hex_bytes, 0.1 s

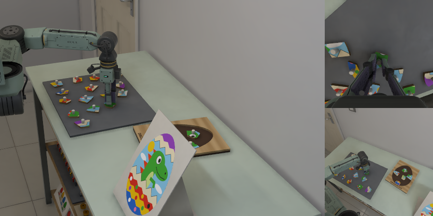R -196 908 1765, 0 100 0, -15 0 -99, 13. Base. Camera 1766, 1 47 88, 100 -2 0

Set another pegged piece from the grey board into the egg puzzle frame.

800800800800800800FF0800800800
